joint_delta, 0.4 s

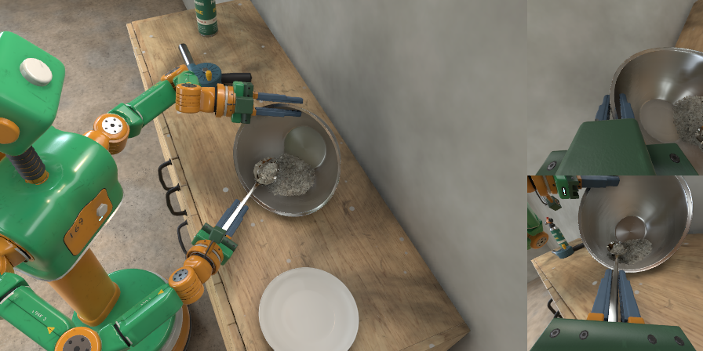R joints 75 15 -83 81 -45 28 -40, 387 183 58, 0 98 -22, 93 -8 -36, 12. L joints 65 80 -30 132 34 -88 4, 440 371 224, 87 46 -17, 13 -55 -83, 16. Torso joints 605. Camera 649 -280 878, -24 55 -80, 92 40 0

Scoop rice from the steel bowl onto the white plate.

R521496489495474490487496 L500500501501500500502484
